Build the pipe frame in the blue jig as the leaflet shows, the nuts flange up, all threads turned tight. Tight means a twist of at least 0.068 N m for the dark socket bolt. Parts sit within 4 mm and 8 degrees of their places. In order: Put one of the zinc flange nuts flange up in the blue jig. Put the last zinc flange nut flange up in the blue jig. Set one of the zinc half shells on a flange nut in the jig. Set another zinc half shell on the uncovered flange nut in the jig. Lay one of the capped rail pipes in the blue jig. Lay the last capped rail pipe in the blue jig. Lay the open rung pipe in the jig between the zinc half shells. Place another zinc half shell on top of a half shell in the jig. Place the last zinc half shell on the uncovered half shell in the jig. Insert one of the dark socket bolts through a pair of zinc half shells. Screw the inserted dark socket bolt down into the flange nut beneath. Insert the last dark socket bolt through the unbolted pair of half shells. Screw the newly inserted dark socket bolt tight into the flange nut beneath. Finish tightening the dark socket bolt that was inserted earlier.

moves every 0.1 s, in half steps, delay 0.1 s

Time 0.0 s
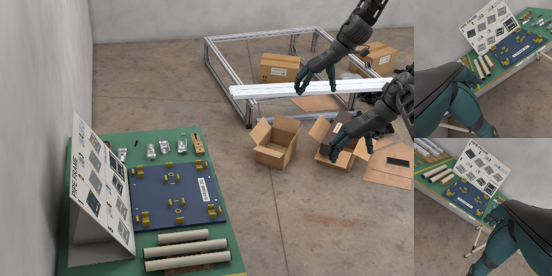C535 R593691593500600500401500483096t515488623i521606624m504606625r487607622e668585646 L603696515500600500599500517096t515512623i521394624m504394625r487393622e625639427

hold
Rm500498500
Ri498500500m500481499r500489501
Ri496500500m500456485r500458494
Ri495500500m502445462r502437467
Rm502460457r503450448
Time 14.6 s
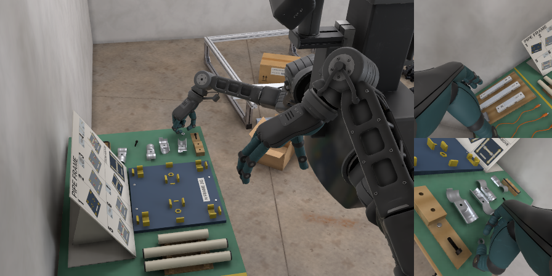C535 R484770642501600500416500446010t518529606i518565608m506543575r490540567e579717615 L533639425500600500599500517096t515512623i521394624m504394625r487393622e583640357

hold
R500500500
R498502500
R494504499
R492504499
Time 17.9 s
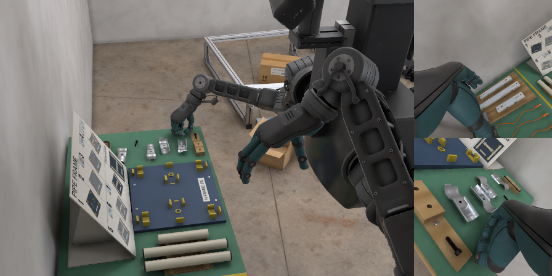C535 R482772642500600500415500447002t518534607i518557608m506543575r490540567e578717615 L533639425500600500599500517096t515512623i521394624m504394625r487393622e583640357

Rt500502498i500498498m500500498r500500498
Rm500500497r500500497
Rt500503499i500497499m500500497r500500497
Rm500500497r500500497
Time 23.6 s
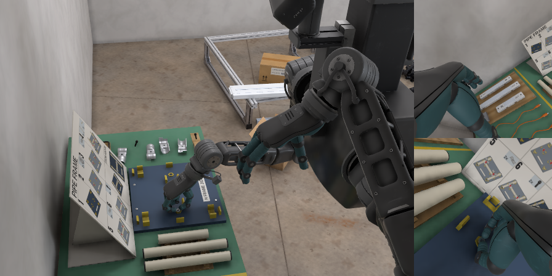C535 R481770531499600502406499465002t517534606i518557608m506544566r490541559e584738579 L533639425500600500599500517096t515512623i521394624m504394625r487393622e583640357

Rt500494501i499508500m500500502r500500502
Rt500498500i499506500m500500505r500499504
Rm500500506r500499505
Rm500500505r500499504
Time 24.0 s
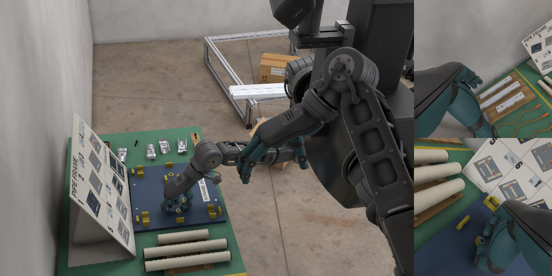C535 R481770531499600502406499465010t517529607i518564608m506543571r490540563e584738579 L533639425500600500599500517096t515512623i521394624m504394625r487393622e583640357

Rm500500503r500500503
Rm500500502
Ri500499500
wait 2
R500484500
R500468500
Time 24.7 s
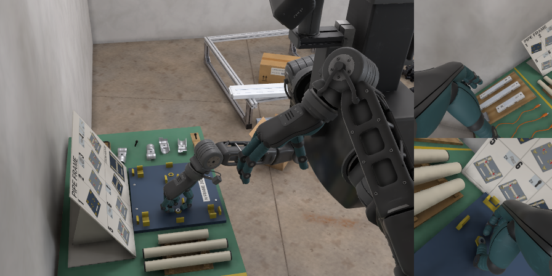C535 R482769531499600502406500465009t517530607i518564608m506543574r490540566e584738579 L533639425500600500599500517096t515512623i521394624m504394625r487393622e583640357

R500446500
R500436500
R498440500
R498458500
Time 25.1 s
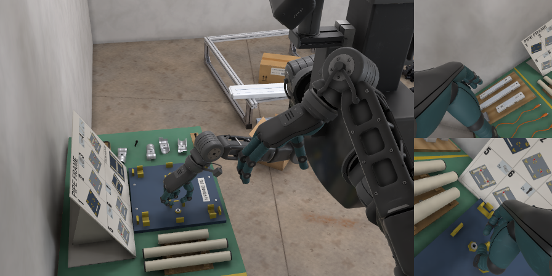C535 R482759531498600502406499465009t517530607i518564608m506543574r490540566e580738579 L533639425500600500599500517096t515512623i521394624m504394625r487393622e583640357

R500478500
R502492500
hold
hold
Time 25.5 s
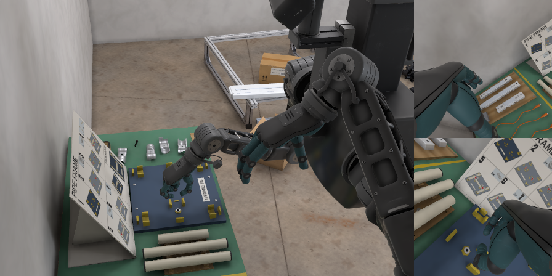C535 R482755531499600502406499465009t517530607i518564608m506543574r490540566e579738579 L533639425500600500599500517096t515512623i521394624m504394625r487393622e583640357

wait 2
R504500501 B502500500
R511500502 B505500500
R515500503 B509500500
R519500505 B511501500
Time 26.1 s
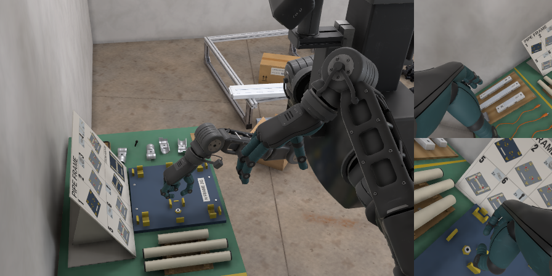C535 R482755531499600502406499465009t517530607i518564608m506543574r490540566e579738579 L532639425500600500599500517096t515512623i521394624m504394625r487393622e582640357

R523500504 B513501500
R529500503 B514500500
R529500505 B515499500
R530500509 B516500500
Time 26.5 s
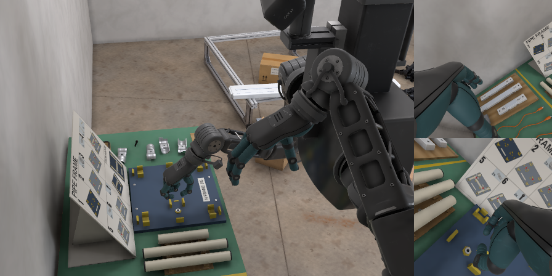C535 R482755531499600502406499465009t517530607i518564608m506543574r490540566e579736580 L527639423500600500599500517096t515512623i521394624m504394625r487393622e576640355

R532500507 B516501500
R531500503 B516500500
R527500505 B515500500
R524500510 B514500500
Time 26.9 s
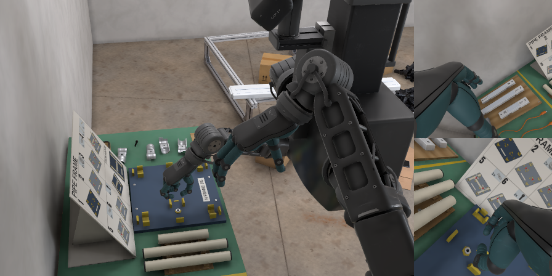C535 R482755531499600502406499465009t517530607i518564608m506543574r490540566e580734581 L520639422500600500599500517096t515512623i521394624m504394625r487393622e570640354

R523500504 B511500500
R518500501 B509500500
R515500503 B507500500
hold
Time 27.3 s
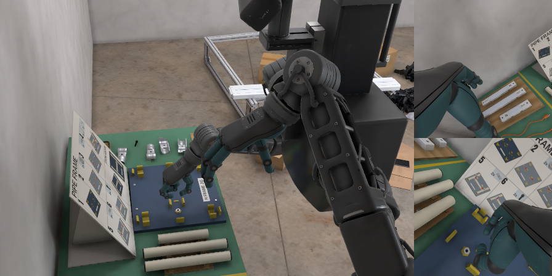C535 R481755531498600502406499465009t517530607i518564608m506543574r490540566e580733581 L516639422500600500599500517096t515512623i521394624m504394625r487393622e566640354

hold
hold
hold
R500500500
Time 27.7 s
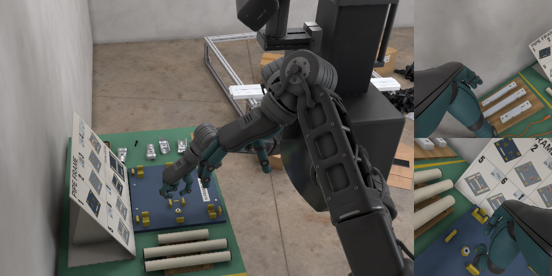C535 R481755531499600502406499465009t517530607i518564608m506543574r490540566e580733581 L516639421500600500599500517096t515512623i521394624m504394625r487393622e566640354

hold
hold
R496492509t500499500i500501500
R488486524500494500500
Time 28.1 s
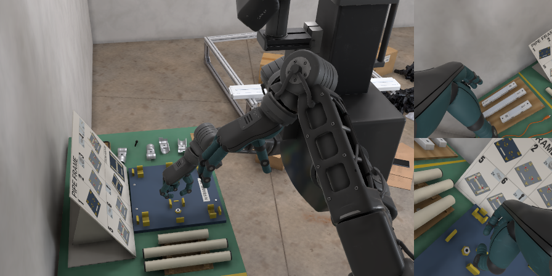C535 R481754532499600502406499465009t517530607i518564608m506543574r490540566e580733582 L516639421500600500599500517096t515512623i521394624m504394625r487393622e566640354

R474490547500476500500
R464498569502458498500
R451500590502448498500
R445498601500444498500e441454592
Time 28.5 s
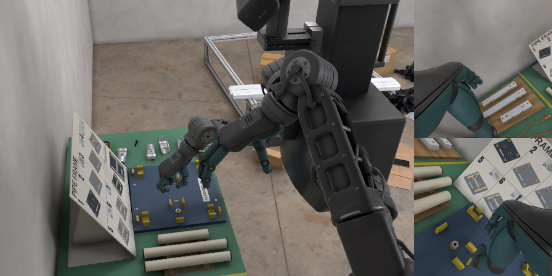C535 R476753542499600503415501447010t517529607i518565608m506543574r490540566e571727596 L516639421500600500599500517096t515512623i521394624m504394625r487393622e566640354

R443500604500442498500e441452580
R445500603500442498500e435454567
R445500603500442498500e429456555
R443500604500444498500
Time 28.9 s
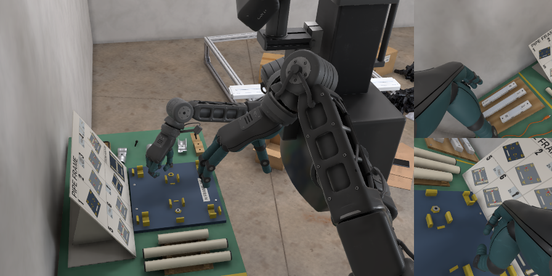C535 R465753563499600502443501418010t517529607i518565608m506543574r490540566e558718611 L516639421500600500599500517096t515512623i521394624m504394625r487393622e566640353

R443500604500444498500
R445502603500442498500
R446500605500442498500
R444500606502444498500
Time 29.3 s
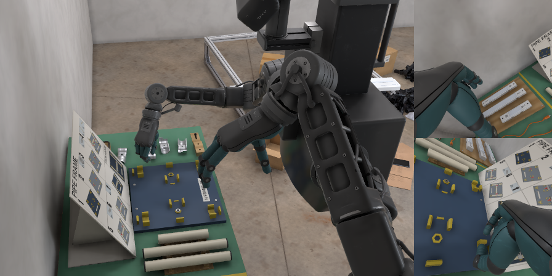C535 R452753586500600500484500401010t517529607i518565608m506543574r490540566e540710616 L516639422500600500599500517096t515512623i521394624m504394625r487393622e566640354

R445500603502444500500
R449502599502446500500
R460512580502456498500
R470524558502470498500
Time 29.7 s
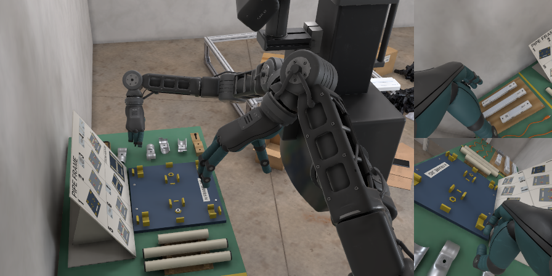C535 R442753605500600500520500402010t517529607i518565608m506543574r490540566e520702613 L515639422500600500599500517096t515512623i521394624m504394625r487393622e566640354

R485536531502484500500
R496538511
R500528502502498500500
hold
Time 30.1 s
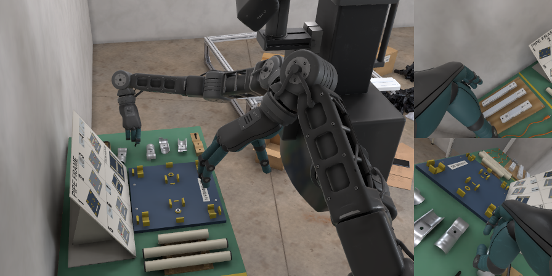C535 R440759609500600500527500404010t517529607i518565608m506543574r490540566e513701610 L516639422500600500599500517096t515512623i521394624m504394625r487393622e566640354

hold
hold
hold
hold
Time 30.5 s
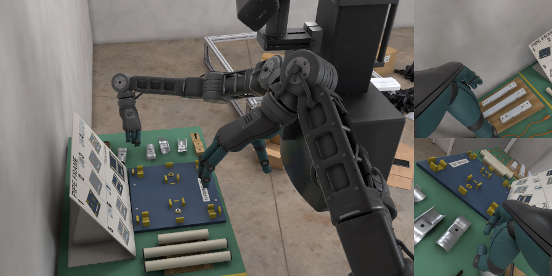C535 R440760609500600500528500404010t517529607i518565608m506543574r490540566e513701609 L516639422500600500599500517096t515512623i521394624m504394625r487393622e566640354

B507501500
B521501500
B538500500
B551500500
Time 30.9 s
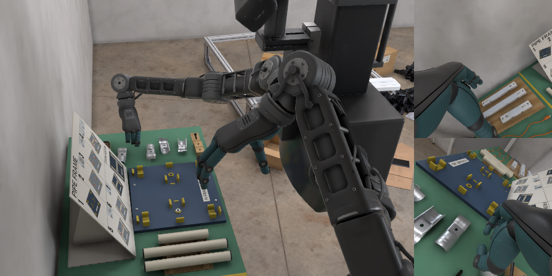C535 R437760608501600500528500404010t517529607i518565608m506543574r490540566e506701608 L512639420501600500599499517096t515512623i521394624m504394625r487393622e559640352

B559501500
B561501500
B557500501
B548500501
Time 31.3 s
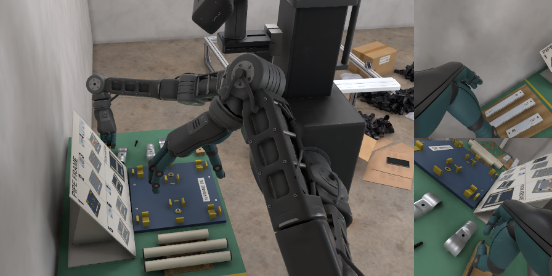C535 R412760604500600500528500404010t517529607i518565608m506543574r490540566e483701604 L488639416500600500599500517096t515512623i521394624m504394625r487393622e535640348

B534500500
B518500500
hold
hold
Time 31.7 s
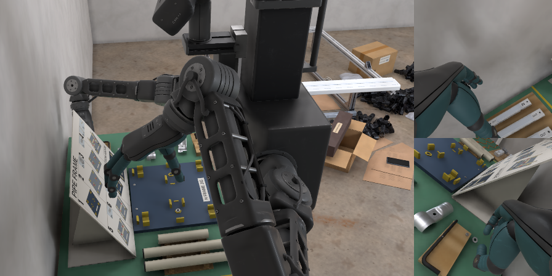C535 R399760601500600500528500404010t517529607i518565608m506543574r490540566e473701602 L475639414500600500598500517096t515512623i521394624m504394625r487393622e526640346

hold
hold
hold
hold
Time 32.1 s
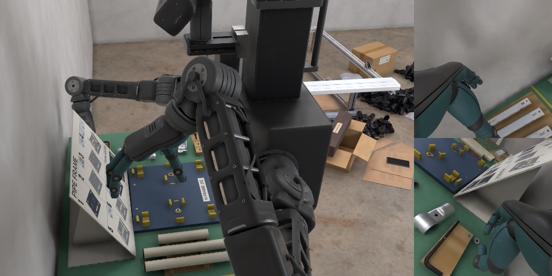C535 R400760602500600500528500404010t517529607i518565608m506543574r490540566e474701602 L476639414500600500598500517096t515512623i521394624m504394625r487393622e527640346

hold
R500512490498504500500
R500524480498508500500
R504534475498510500500
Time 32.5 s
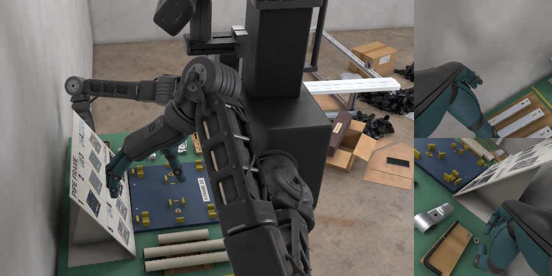C535 R400761601500600500526500404010t517529607i518565608m506543574r490540566e474702602 L476639414500600500598500517096t515512623i521394624m504394625r487393622e526640346

R505536481498508500500
R502536489
R499530496
R498518498
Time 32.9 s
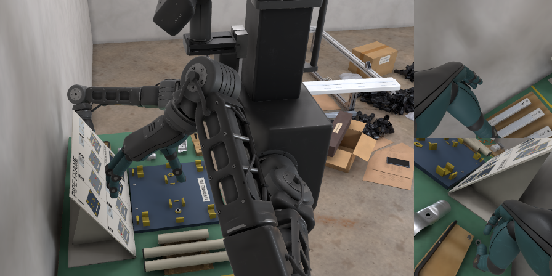C535 R401768597500600499522499402010t517529607i518565608m506543574r490540566e475705600 L476639414500600500598500517096t515512623i521394624m504394625r487393622e526640346

hold
hold
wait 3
R502502498
R501506496502500500500
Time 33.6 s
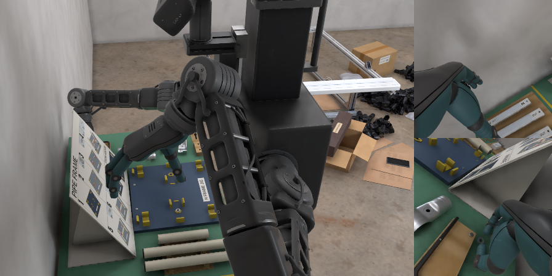C535 R400770597500600499522499402010t517529607i518565608m506543574r490540566e475705600 L476639414500600500598500517096t515512623i521394624m504394625r487393622e526640346

R503508493
R501508494
R501508496
R500510498
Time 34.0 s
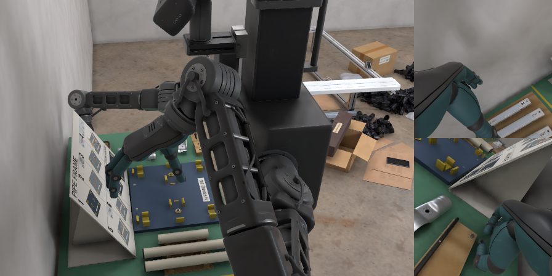C535 R401771596500600500522500402010t517529607i518565608m506543574r490540566e475706599 L476639414500600500598500517096t515512623i521394624m504394625r487393622e526640346

R500510500
R500508500
R500506500
R500506500
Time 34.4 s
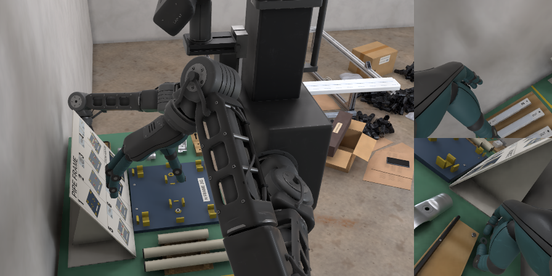C535 R401773596500600500522500402010t517529607i518565608m506543574r490540566e475707599 L476639414500600500598500517096t515512623i521394624m504394625r487393622e526640346

R500506500
R500500500
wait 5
R500496500
R500492500
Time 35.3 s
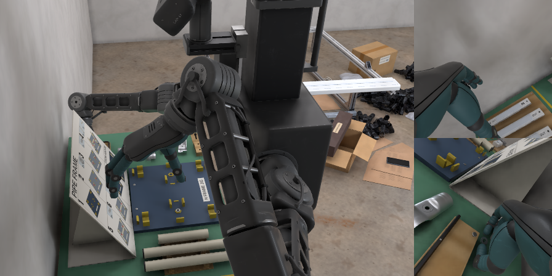C535 R401773596500600500522500402010t517529607i518565608m506543574r490540566e475707599 L476639414500600500598500517096t515512623i521394624m504394625r487393622e526640346

hold
hold
hold
Rt500505500i500495500
hold
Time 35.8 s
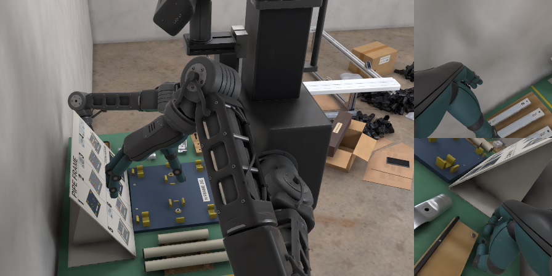C535 R401772596500600500522500402010t517529607i518565608m506543574r490540566e475706599 L476639414500600500598500517096t515512623i521394624m504394625r487393622e526640346

R498500498i501495500
Ri501495500
Rt500501500i500495500
Rt500502500i500495500
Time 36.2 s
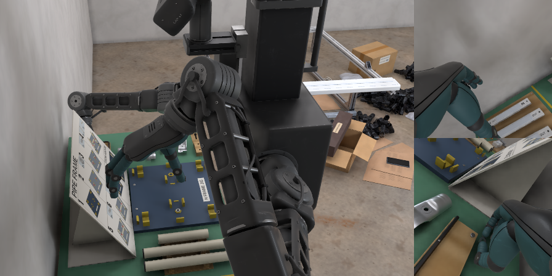C535 R400772595500600500522500402002t517534607i518558608m506543574r490540566e475706599 L476639414500600500598500517096t515512623i521394624m504394625r487393622e526640346

Rt500499499i500499499
Rt501501498i501498498m500500498r500500498
Rm500500497r500500497
Rt500503499i500497499m500500497
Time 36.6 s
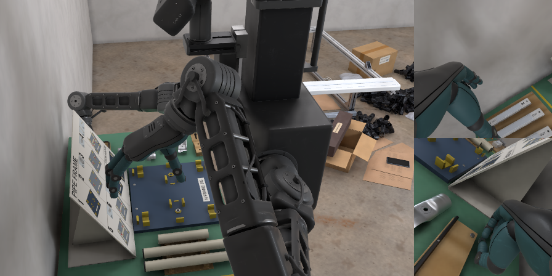C535 R401772596500600500522500402001t518534606i519557608m506543572r490540564e475706599 L476639414500600500598500517096t515512623i521394624m504394625r487393622e526640346

Rm500500497r500500497
Rm500500497r500500497
Rm500500497
Rm500500497r500501498
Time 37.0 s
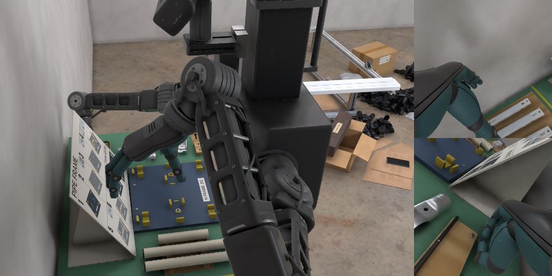C535 R401772596500600500522500402001t518534606i518557608m507543569r490540561e475706599 L476639414500600500598500517096t515512623i521394624m504394625r487393622e526640346

hold
hold
R500486500
R500468502
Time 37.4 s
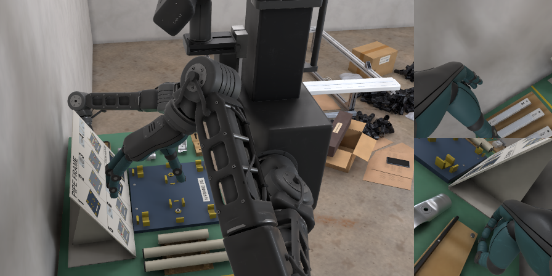C535 R401771595500600500522500402001t517534606i518557608m507543567r490541559e475706599 L476639414500600500598500517096t515512623i521394624m504394625r487393622e526640346

R499454508
R501450516
R502456522
R502468524
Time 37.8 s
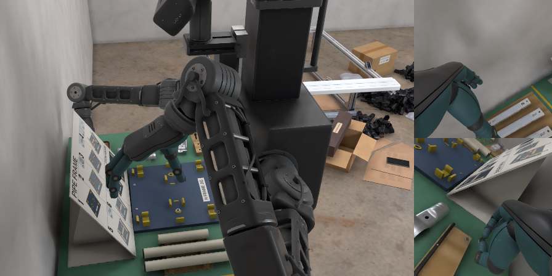C535 R401761599500600500522500402001t517534606i518557608m507543566r490541559e477704602 L476639414500600500598500517096t515512623i521394624m504394625r487393622e526640346

R503484516
hold
hold
hold
B497500500
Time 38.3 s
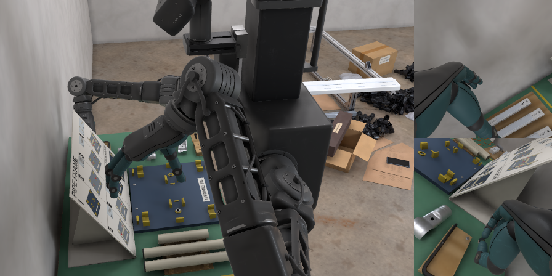C535 R401760600500600500522500402001t517534606i518557608m507543566r490541559e477703603 L476639414500600500598500517096t515512623i521394624m504394625r487393622e526640346

B488500500
B474500499
B459500499
B447500499
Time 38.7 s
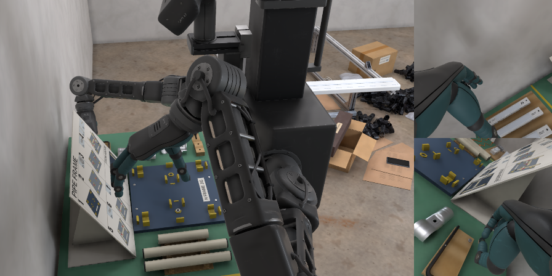C535 R407760601500600500522500402001t517534606i518557608m507543566r490541559e485703605 L482638415500600500599500517096t515512623i521394624m504394625r487393622e535640348

B439499499
B435499498
B433500498
B435500499
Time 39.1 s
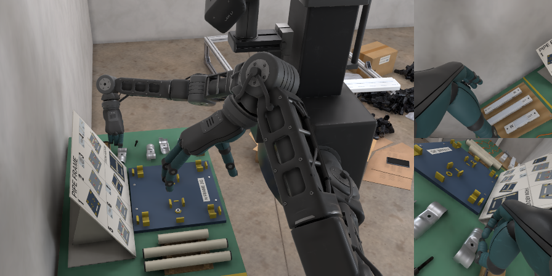C535 R436760608500600500521500402001t517534606i518557608m507543566r490541559e511703610 L510639421500600500599500517096t515512623i521394624m504394625r487393622e560640352

B441499499
B450499499
B461499499
B473500499
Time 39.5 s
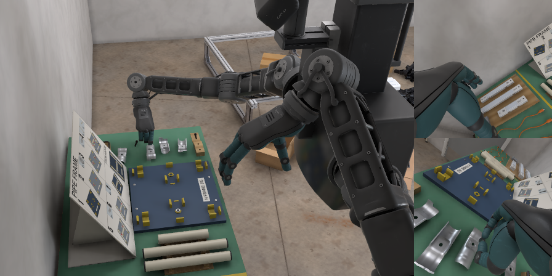C535 R456760612500600500521500402001t517534606i518557608m507543566r490541559e533703614 L529639425500600500599500516096t515512623i521394624m504394625r487393622e580640356

hold
hold
hold
hold
